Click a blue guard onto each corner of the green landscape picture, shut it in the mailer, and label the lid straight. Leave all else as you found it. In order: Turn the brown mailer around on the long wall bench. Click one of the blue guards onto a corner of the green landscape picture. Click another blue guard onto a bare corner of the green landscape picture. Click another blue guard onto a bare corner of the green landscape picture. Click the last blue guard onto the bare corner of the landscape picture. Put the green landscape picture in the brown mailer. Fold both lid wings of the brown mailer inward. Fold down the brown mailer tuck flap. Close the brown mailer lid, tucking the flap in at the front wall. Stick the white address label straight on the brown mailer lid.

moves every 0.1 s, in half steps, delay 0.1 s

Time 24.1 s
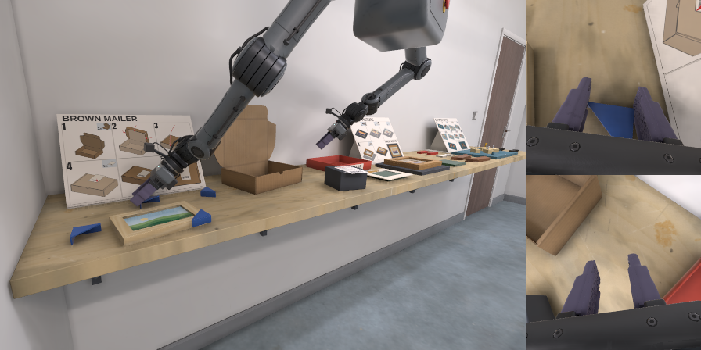C513 R569539549431572505507500600036e679447565 L408567435429566474466500594052e499479398

L500496500
L499472496
L498448481500496500500
L493442437500486500500
L488450397500476500500
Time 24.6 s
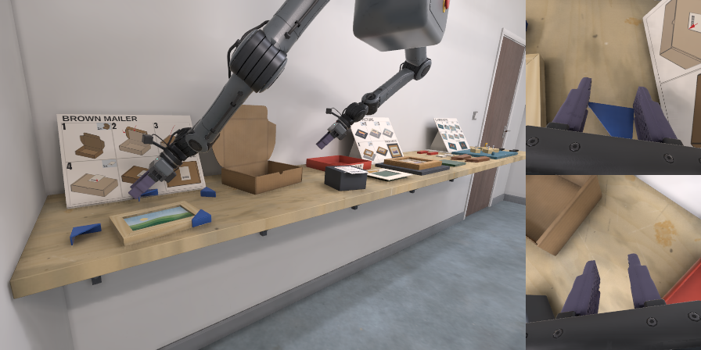C513 R569539549431572505507500600036e679447565 L408559432430566472463500593052e499477393

L486462376500470500500
L487480378500470500500e516494459
L490516391500472500500e515506490
L493544414500476500500
L497534454498486501500
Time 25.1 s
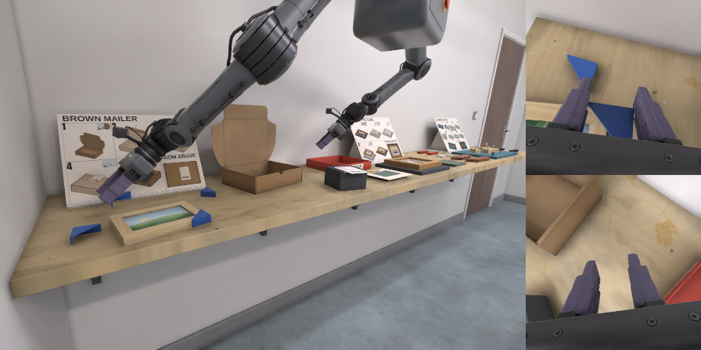C513 R569539549431572505507500600036e679447565 L404556400440566455440500580052e502474380

L499512486
L500502500500500500500
hold
L501502502
L504512502
L507524502
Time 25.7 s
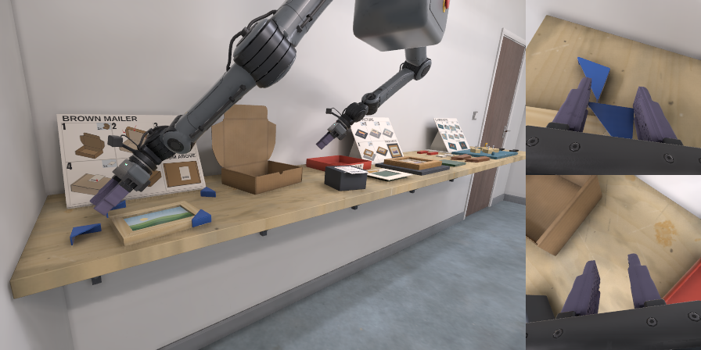C513 R569539549431572505507500600036e679447565 L404559397441566452437500578052e502475383

L507530502
L506526501
L506516498
L509510498
L507510499498500501500
